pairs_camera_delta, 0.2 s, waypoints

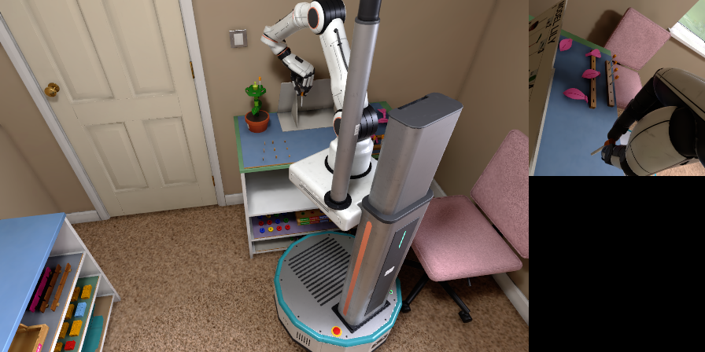R 182 -402 1553, 6 75 66, 95 16 -27, 0, tips 21 52 177, 23 80 179, 9 64 92, -15 60 82, -31 58 75. Base. Camera 1766, -4 -74 -67

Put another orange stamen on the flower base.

position x=-49 y=-26 z=+4 rotation rx=-0.4 ry=-6.1 rz=-5.6 thumb thumb_x=+0 thumb_y=+8 thumb_z=-2 index index_x=+1 index_y=-8 index_z=-2 middle middle_x=+0 middle_y=-1 middle_z=+0 ring ring_x=+0 ring_y=+0 ring_z=+0 little little_x=+1 little_y=+0 little_z=+0 | base forward=+0 left=+0 turn_left=+0.0
